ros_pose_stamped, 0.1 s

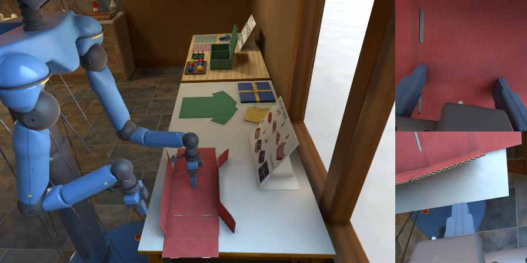R 287 -164 109, 17 0 -98, 0 -100 0, 0. L 462 121 15, 0 0 -100, 1 -100 0, 94. Base. Camera 593 -882 974, -8 82 -56, 100 5 -6
right_pose: {position: {x: 0.2868, y: -0.1644, z: 0.1091}, orientation: {x: -0.996, y: -0.001, z: -0.087, w: 0.001}}
right_gripper: {position: 0.0000}
left_pose: {position: {x: 0.4620, y: 0.1213, z: 0.0149}, orientation: {x: -1.000, y: -0.006, z: -0.002, w: 0.001}}
left_gripper: {position: 0.0935}
base: {forward: 0.0000, left: 0.0000, turn_left: 0.000}

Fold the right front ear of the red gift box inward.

right_pose: {position: {x: 0.3080, y: -0.1776, z: 0.0884}, orientation: {x: -0.996, y: -0.006, z: -0.088, w: 0.001}}
left_pose: {position: {x: 0.4607, y: 0.1198, z: 0.0057}, orientation: {x: -1.000, y: -0.002, z: 0.000, w: 0.004}}
left_gripper: {position: 0.0940}
base: {forward: 0.0001, left: 0.0000, turn_left: 0.000}
